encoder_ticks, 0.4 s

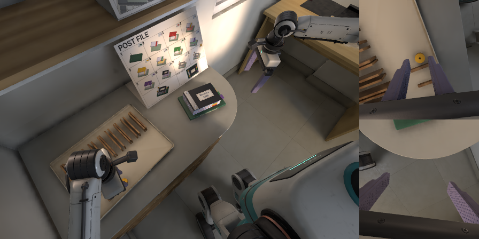R joints 121 29 -122 83 -61 79 -25, 522 -184 933, 0 0 -100, 93 -37 0, 121. L joints 129 92 -121 109 92 -98 115, 349 483 884, 0 -1 -100, -99 -14 0, 37. Torso joints 279. Camera 208 351 1507, 39 -23 -89, -42 -91 5
3422,2376,662,2991,1353,2951,1766,121,3521,3100,671,3286,3089,930,3356,37,279

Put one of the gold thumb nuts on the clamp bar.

3422,2376,662,2991,1353,2951,1766,121,3519,3104,672,3285,3087,929,3357,37,279
